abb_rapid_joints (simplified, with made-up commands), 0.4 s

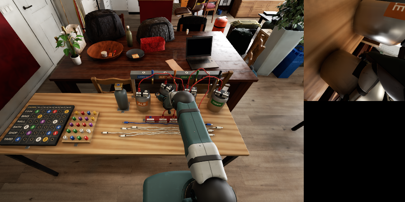R joints -5 81 68 -31 -82, 812 34 86, 71 -54 -45, 51 84 -19, 96, tips 15 -36 107, 22 130 107, 4 130 108. Torso joints 801. Base. Camera 18 172 949, 65 -1 -76, -1 -100 0
MoveAbsJ [-4.9,81.1,67.8,-30.6,-82.1], v10, fine, tool0;
g_MoveTo 96.0;
Set_thumb [14.8,-36.2,106.6];
Set_index [21.6,130.1,107.1];
Set_middle [3.9,130.0,108.4];
Set_torso [800.9];
Set_base [0.0,0.0,0.0];

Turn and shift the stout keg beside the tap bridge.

MoveAbsJ [-5.2,81.5,67.2,-30.5,-82.1], v10, fine, tool0;
Set_thumb [14.7,-36.4,106.5];
Set_index [21.0,130.4,107.5];
Set_middle [3.8,130.2,108.3];
